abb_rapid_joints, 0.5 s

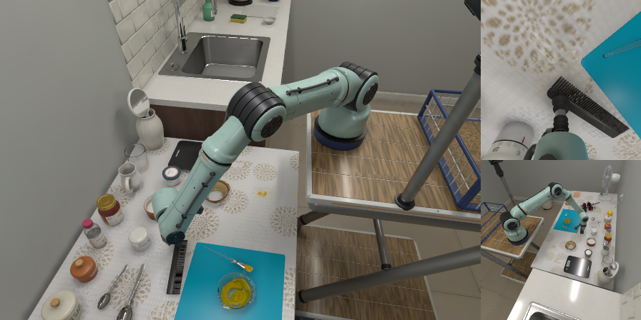R joints -52 71 -12 78 22 33 -33, 743 324 19, 0 0 -100, -88 47 1, 40. Camera 468 782 879, 11 -71 -70, -99 -16 0
MoveAbsJ [-51.9,71.4,-12.0,77.6,21.7,33.2,-32.6], vmax, fine, tool0;
g_MoveTo 40.0;

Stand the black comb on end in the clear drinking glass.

MoveAbsJ [-51.6,73.5,-11.4,76.3,21.5,32.2,-32.4], vmax, fine, tool0;
g_MoveTo 0.0;
